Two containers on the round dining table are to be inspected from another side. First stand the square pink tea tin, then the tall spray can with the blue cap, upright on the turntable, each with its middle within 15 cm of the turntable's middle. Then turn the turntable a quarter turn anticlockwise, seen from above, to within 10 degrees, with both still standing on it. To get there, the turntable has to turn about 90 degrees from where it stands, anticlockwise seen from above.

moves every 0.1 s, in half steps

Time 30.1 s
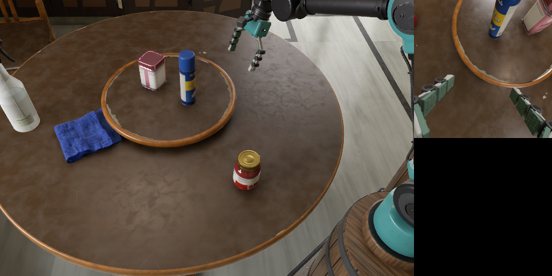C549 R531687502470594483452501588116

done
